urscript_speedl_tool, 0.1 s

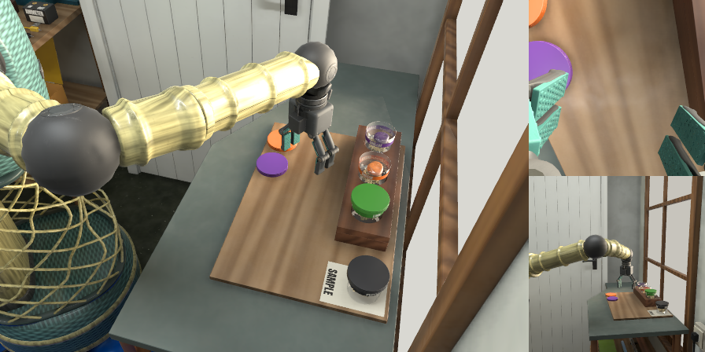R 100 711 766, 1 100 0, 67 -1 -74, 93. Camera 1631, 0 71 70, 100 -1 0

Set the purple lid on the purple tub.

speedl(in_tool([-0.022, -0.205, 0.079, 0.00, 0.00, 0.00]), a=5)
rq_move(43)
